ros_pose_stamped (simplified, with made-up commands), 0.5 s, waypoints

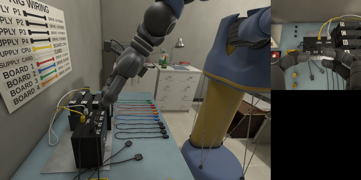R 449 -959 1044, -1 -51 -86, -100 5 -2, 29, tips 0 -27 158, 15 25 160, -15 25 160. Base. Camera 787 -902 1231, -91 9 -41, 7 100 7
pose: {position: {x: 0.4495, y: -0.9585, z: 1.0440}, orientation: {x: 0.663, y: -0.700, z: 0.191, w: 0.186}}
gripper: {position: 0.0293}
thumb: {thumb_x: 0.0000, thumb_y: -0.0266, thumb_z: 0.1584}
index: {index_x: 0.0152, index_y: 0.0250, index_z: 0.1599}
middle: {middle_x: -0.0152, middle_y: 0.0252, middle_z: 0.1601}
base: {forward: 0.0000, left: 0.0000, turn_left: 0.000}

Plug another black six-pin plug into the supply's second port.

pose: {position: {x: 0.4476, y: -0.9681, z: 1.0407}, orientation: {x: 0.567, y: -0.823, z: 0.038, w: -0.021}}
gripper: {position: 0.0294}
thumb: {thumb_x: 0.0000, thumb_y: -0.0268, thumb_z: 0.1585}
index: {index_x: 0.0152, index_y: 0.0255, index_z: 0.1599}
middle: {middle_x: -0.0152, middle_y: 0.0253, middle_z: 0.1600}
